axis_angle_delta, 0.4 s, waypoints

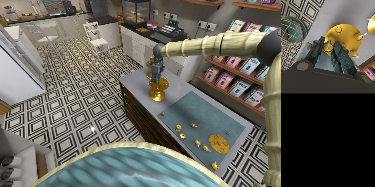R 756 166 1102, -1 -1 -100, 98 -19 -1, 30. Base. Camera 123 30 1643, 62 26 -74, 39 -92 0

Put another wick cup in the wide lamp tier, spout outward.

position: 3.5 4.7 -3.2; rotation: 0.03 -0.03 1.00 24.9; gripper: 2.5
base: 0.0 0.0 0.0
